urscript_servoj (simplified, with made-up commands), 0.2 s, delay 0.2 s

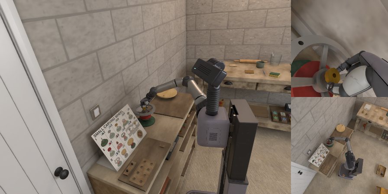R joints 140 62 20 83 -81 -34 29, 565 -421 144, 3 3 -100, 97 -25 2, 14, tips 13 20 104, 13 57 106, 5 37 53, -8 36 47. Torso joints 784. Base. Camera 179 890 976, 24 -85 -47, -97 -21 -11
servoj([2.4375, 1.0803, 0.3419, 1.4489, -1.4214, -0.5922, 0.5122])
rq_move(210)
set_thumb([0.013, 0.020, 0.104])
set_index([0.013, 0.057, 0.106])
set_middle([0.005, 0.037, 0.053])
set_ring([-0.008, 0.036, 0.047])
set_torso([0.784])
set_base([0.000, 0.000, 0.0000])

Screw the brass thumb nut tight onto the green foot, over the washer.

servoj([2.4191, 1.0923, 0.3631, 1.4511, -1.4460, -0.5943, 0.5243])
rq_move(255)
set_thumb([0.013, 0.025, 0.103])
set_index([0.014, 0.052, 0.104])
set_middle([0.005, 0.038, 0.054])
set_ring([-0.008, 0.036, 0.048])
set_base([0.000, 0.000, 0.0002])
